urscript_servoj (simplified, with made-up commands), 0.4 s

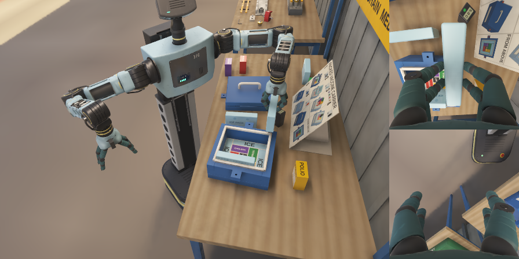R joints -62 72 83 120 93 -111 -76, 307 -466 262, 0 0 -100, 0 100 0, 112, tips 19 -66 131, 19 66 131, -19 66 131, -19 -66 131. L joints 92 57 -83 111 -86 98 93, 441 224 235, -1 1 -100, 78 62 0, 28, tips 19 22 131, 19 -23 131, -19 -22 131, -19 22 131. Torso joints 717. Base. Camera 1034 -498 991, -63 33 -70, 54 83 -10
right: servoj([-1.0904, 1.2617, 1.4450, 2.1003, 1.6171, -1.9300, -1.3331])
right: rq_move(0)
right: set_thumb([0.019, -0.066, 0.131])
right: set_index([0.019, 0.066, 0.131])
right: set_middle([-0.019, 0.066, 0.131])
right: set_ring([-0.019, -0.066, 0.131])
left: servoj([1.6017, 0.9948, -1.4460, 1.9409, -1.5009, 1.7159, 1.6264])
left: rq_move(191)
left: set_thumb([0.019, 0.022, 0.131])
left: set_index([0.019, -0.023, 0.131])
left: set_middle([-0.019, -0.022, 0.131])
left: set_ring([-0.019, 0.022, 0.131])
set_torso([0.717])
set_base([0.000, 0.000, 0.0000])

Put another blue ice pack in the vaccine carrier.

right: servoj([-1.0900, 1.2586, 1.4455, 2.1011, 1.6179, -1.9307, -1.3349])
left: servoj([1.6083, 0.5759, -1.4596, 1.5632, -1.5458, 1.7040, 1.6653])
left: rq_move(225)
left: set_thumb([0.019, 0.006, 0.126])
left: set_index([0.019, 0.001, 0.121])
left: set_middle([-0.019, 0.000, 0.122])
left: set_ring([-0.019, -0.001, 0.122])
set_base([0.000, 0.000, -0.0002])
